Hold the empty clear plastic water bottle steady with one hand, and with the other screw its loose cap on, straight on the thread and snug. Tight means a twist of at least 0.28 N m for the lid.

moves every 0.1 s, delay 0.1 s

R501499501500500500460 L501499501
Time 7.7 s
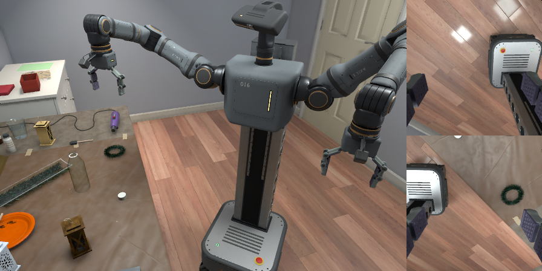C531 R414599490500600500410500543106e445567561 L595622395500600500410500543106e646543455

R496500501499500501460
R489502501497500502460
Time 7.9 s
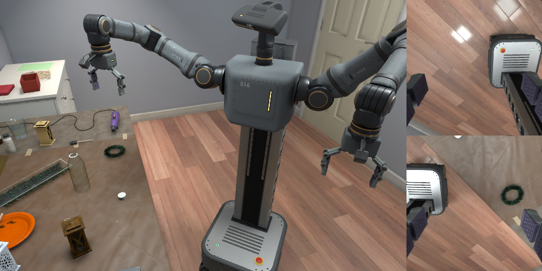C531 R414599490500600500410500543105e445567561 L596622395500600500410500543106e646543455

R477506502495500503500
R465511502493500504460
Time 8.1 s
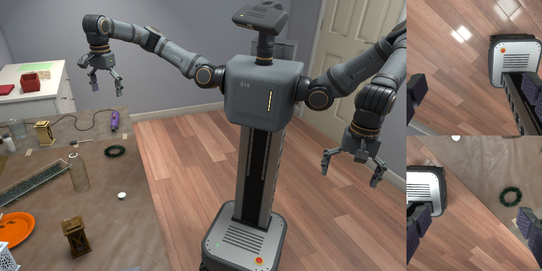C531 R411599490498600497410500543086e443571561 L596622395500600500410500543106e646543455

R455518501492500505468
R450524500492501505500
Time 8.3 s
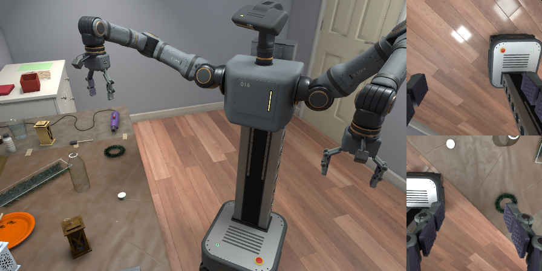C531 R403602490496600492410500543057e440578560 L596622395500600500410500543106e646543455

R451530499493502505500
R454535497495502504500e489535488
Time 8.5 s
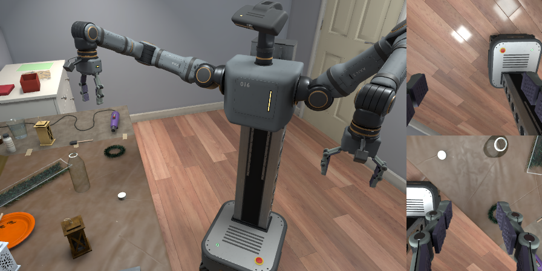C531 R393607490494599487410500544055e437587558 L595622395500600500410500543106e646543455

R459540493496501503500e497504494
R464543491
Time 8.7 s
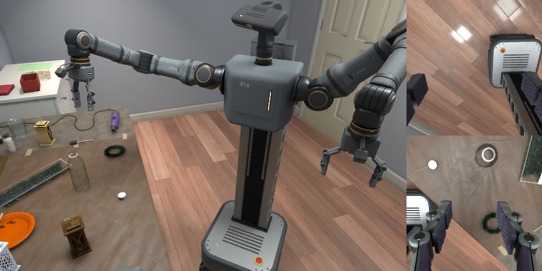C531 R385615489493599485410500544055e436590556 L595622395500600500410500543106e646543455

R470545487
R476547483501500501500
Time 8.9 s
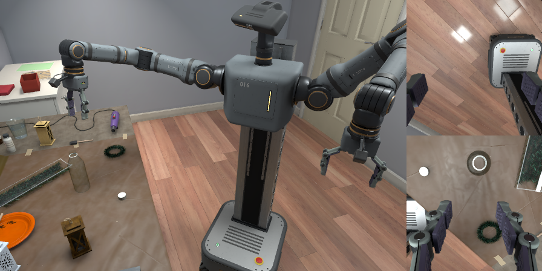C531 R380623487492598484410500544055e437583556 L595622395500600500410500543106e646543455

R483545479501500500500
R489540479502499499500
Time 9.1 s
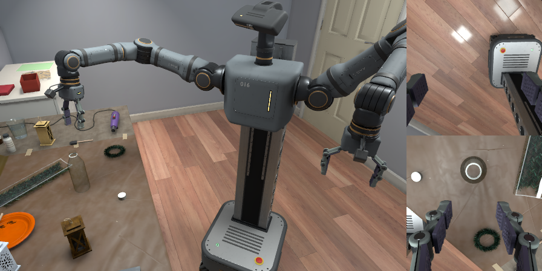C531 R376632483493599485410500544055e437574549 L595622395500600500410500543106e646543455

R495531482
R499521487501499500500
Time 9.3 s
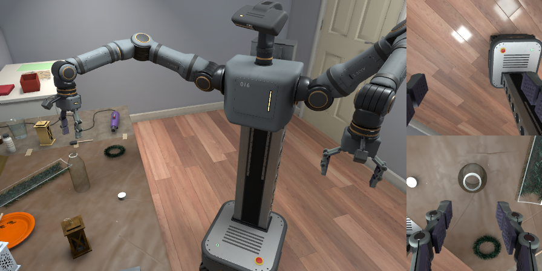C531 R374638480494599487410500543055e437571543 L595622395500600500410500543106e646543455

R501511492500499500500
hold
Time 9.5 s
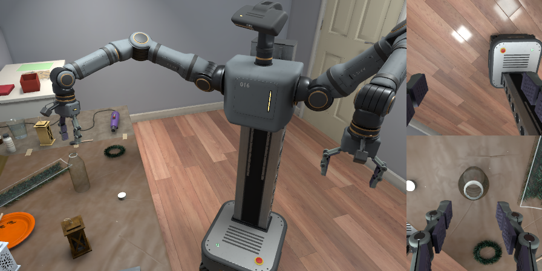C531 R374641478494599487410500543055e437570539 L595622395500600500410500543106e646543456

hold
R501500500
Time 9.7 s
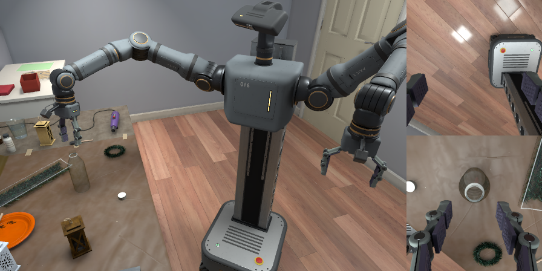C531 R374641478494599487410500543055e437570539 L595622395500600500410500543106e646543456

hold
hold
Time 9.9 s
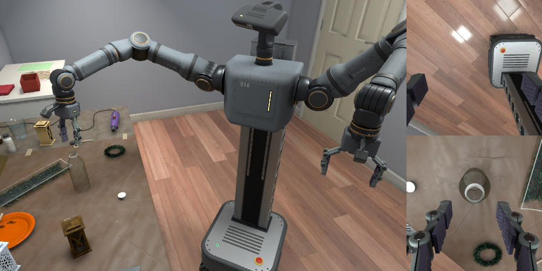C531 R374642477494599487410500543055e437570539 L595622395500600500410500543106e646543455

R501501500
R501506500
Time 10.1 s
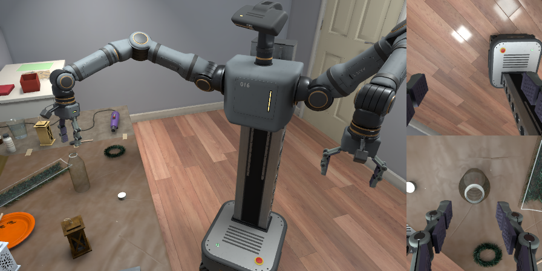C531 R374642477494599487410500543055e437570539 L595622395500600500410500543106e646543455

R500513499
R500519498
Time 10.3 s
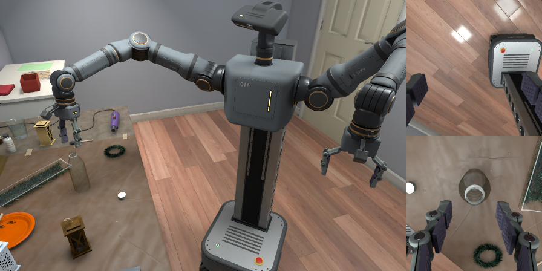C531 R374644477494599487410500543055e437570538 L595622395500600500410500543106e646543455

R499521497
R500518497
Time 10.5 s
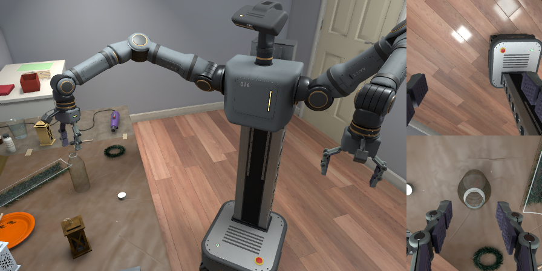C531 R374648476494599487410501543055e436571536 L595622395500600500410500543106e646543455

R500513498
R501508499
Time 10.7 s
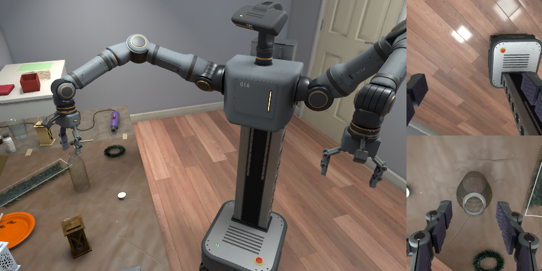C531 R373651476494599487410500543055e436571534 L595622395500600500410500543106e646543455

R501504500
hold
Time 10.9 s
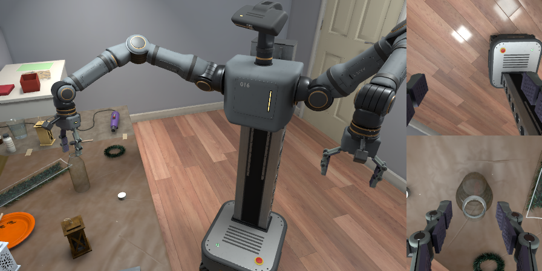C531 R373652476494599487410500543055e436571534 L595622395500600500410500543106e646543455

hold
R501498501500500500468
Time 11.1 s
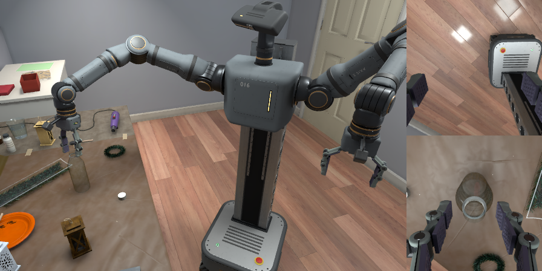C531 R373653475494599487410500543055e436571534 L595622395500600500410500543106e646543455

hold
hold
hold
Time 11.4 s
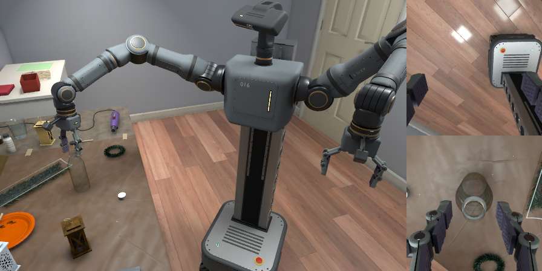C531 R373653476494599487410500543051e436571534 L595622395500600500410500543106e646543455

hold
hold
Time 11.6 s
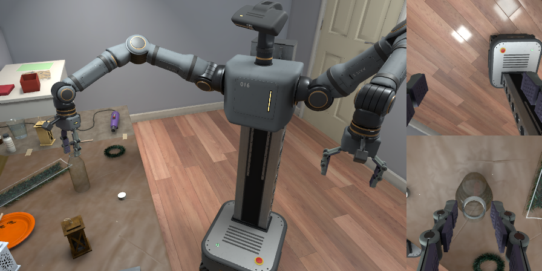C531 R373653476494599487410500543028e436571534 L595622395500600500410500543106e646543455

hold
hold
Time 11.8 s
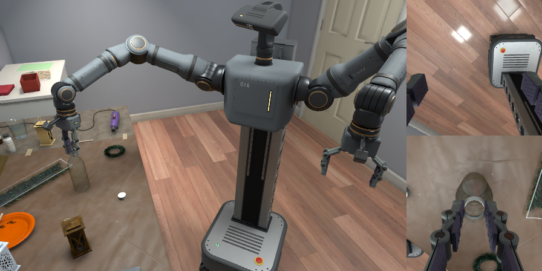C531 R373653476494599487410500543025e436571534 L595622395500600500410500543106e646543455

hold
hold
R502498501
R503497501
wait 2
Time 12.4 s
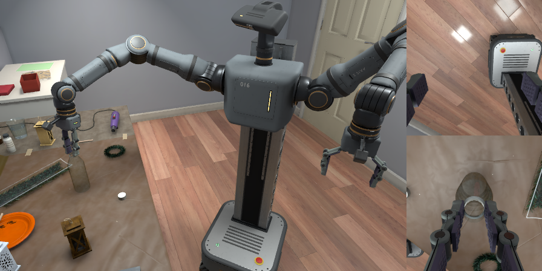C531 R373652475494599487410500543025e436571534 L595622395500600500410500543106e646543455

hold
hold
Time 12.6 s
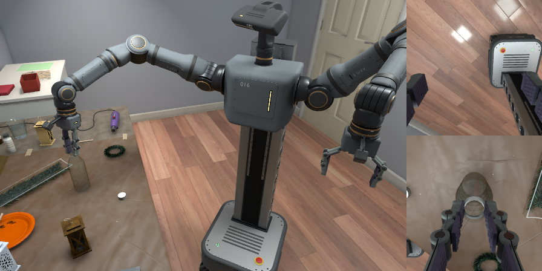C531 R374652476494599487410500543025e436571534 L595622395500600500410500543106e646543455

R501497501 L502498501
R501493501e500494498 L502494501e499494499
R502486501e500487498 L502488501e499487499
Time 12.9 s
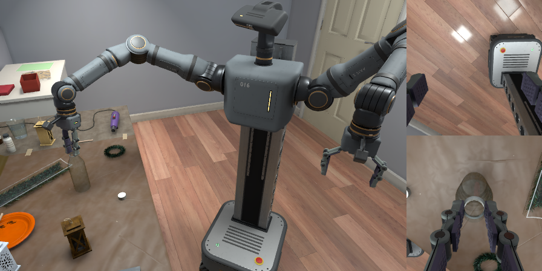C531 R373652476494599487410500543025e436571534 L595621395500600500410500543106e646543456

R502479501e500479498 L501480501e498479498
R502473501e500475498 L501474501e497474499
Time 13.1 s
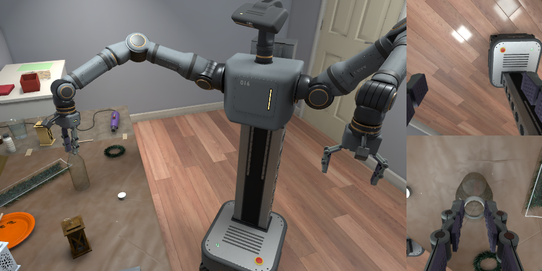C531 R374648476494599487410500543025e436568534 L595618395500600500410500543106e646539456

R501468501e501472499 L501469501e496471501
R501467501e501472499 L502469500e496471501
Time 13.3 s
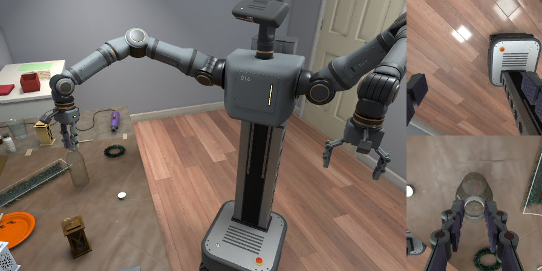C531 R374643476494599487410500543025e436563534 L595613395500600500410500543106e646534456

R501470501e501473499 L502471500e497473500
R502473501e500474498 L502474501e498474500
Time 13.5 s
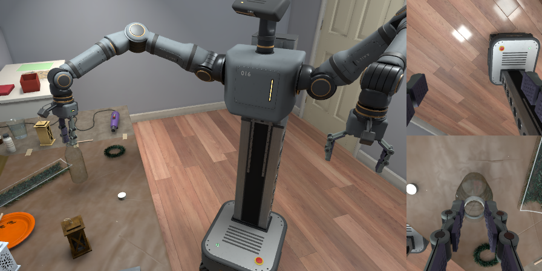C531 R374637476494599487410500543025e436558535 L596607395500600500410500543106e646529456

R502475501e500475498 L501476501e499475499
R502475501e500475498 L501476501e499475499
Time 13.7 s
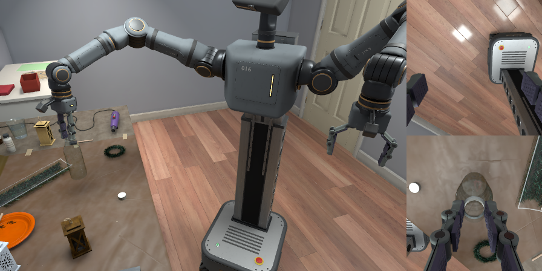C531 R374633476494599487410500543025e436554535 L595603395500600500410500543106e646525456

R501474501e500475498 L501475501e498474499
R501474501e500474498 L501474501e498474499
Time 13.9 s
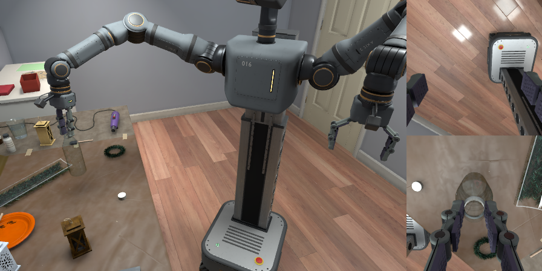C531 R374629476494599487410500543025e436549535 L595598395500600500410500543106e646520456

R502474501e500474497 L502475501e498474499
R502474501e500474498 L502474501e498474499
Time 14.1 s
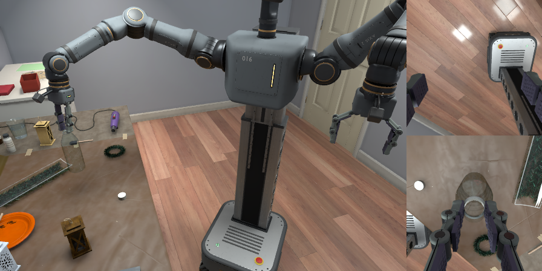C531 R373624476494599487410500543025e436545535 L595594395500600500410500543106e646516456

R502473501e500474498 L502475501e498474499
R501473501e500474498 L502474500e498474499
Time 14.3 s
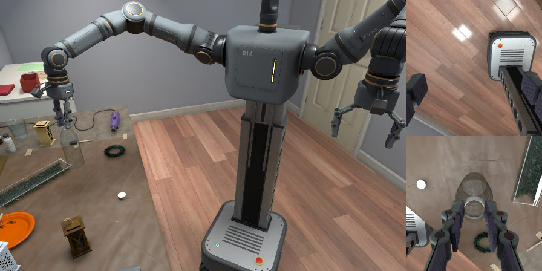C531 R374620476494599487410500543025e436540535 L595589395500600500410500543106e646511456

R501474501e500474498 L501475501e498474499
R502476501e500475497 L501477501e499475498
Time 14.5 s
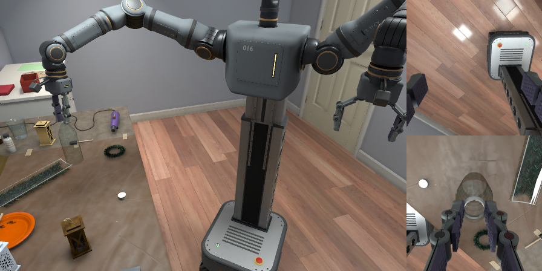C531 R373615476494599487410500543025e436536534 L595585395500600500410500543106e646507456

R502480501e499476497 L501481501e500477496
R502486501e499483497 L502487501e500484496
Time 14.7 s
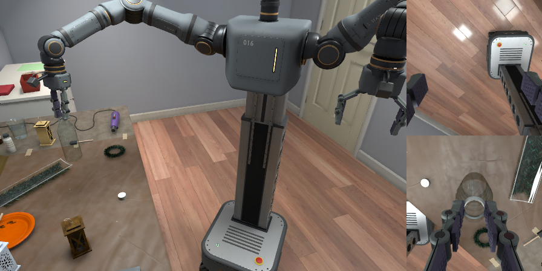C531 R374611476494599487410500543025e436531534 L595581395500600500410500543106e646503456

hold
hold
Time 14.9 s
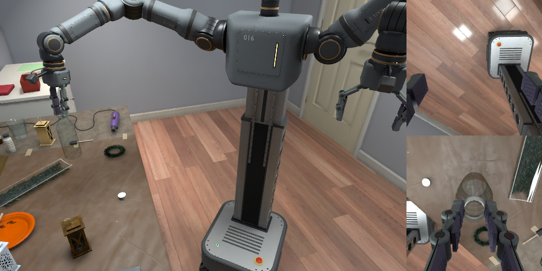C531 R374610476494599487410500543025e436529534 L595580395500600500410500543106e647501455

hold
hold
R506498508 L501497493498503504478
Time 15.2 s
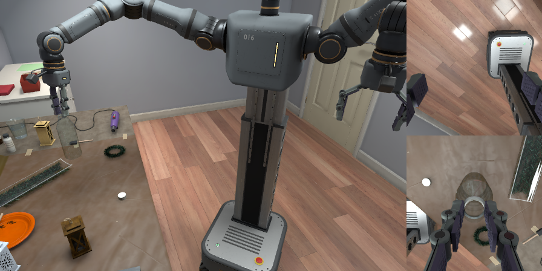C531 R374610475494599487410500543025e436529534 L595580395500600500410500543106e647501455

R511499514 L502496485496505508500
R518501518500500500500 L502494476494508512500
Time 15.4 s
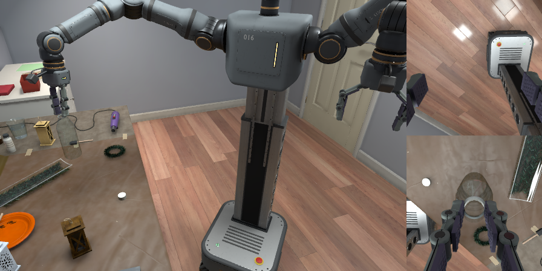C531 R374610477494599487410500543025e436531539 L595579394498600499410498544105e649503455

R521504517 L504493472492510515500
R522511513 L504491468490511516500
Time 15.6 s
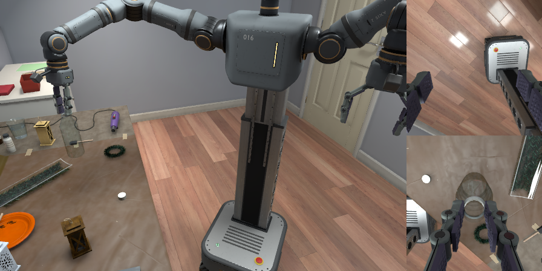C531 R377611480494599487410500543025e435537547 L595578389490599496413493549085e654509453

R521518506500500499500e499569528 L504490466488510516500e518524495
R521524497e500559514 L504491465488510515500e523540493
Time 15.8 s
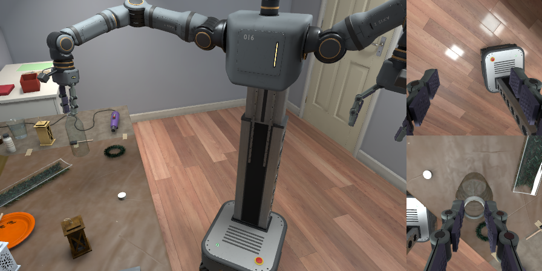C531 R381613482494599487410500543025e435549553 L596577383479597491418487556084e659515452

R520528492500500498500 L504494466487509516500
R520528489 L506501466487509516500
